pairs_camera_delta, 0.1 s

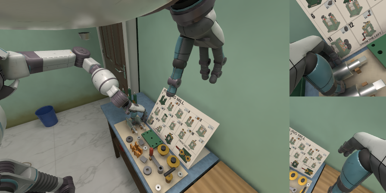R 123 -38 339, 1 83 55, 83 -32 45, 119, tips 21 -14 152, 30 130 154, 6 130 155. L -42 177 954, 1 83 55, -85 30 -44, 47, tips 21 -25 153, 33 -92 155, 9 -92 154. Camera 721, -1 -83 -56

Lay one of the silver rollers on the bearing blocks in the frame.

R: position x=+0 y=-1 z=+0 | L: position x=+0 y=+2 z=+2 rotation rx=+0.0 ry=+0.0 rz=-0.1 grip=+1 thumb thumb_x=+0 thumb_y=+1 thumb_z=+0 index index_x=+0 index_y=+1 index_z=+0 middle middle_x=+0 middle_y=+0 middle_z=+0
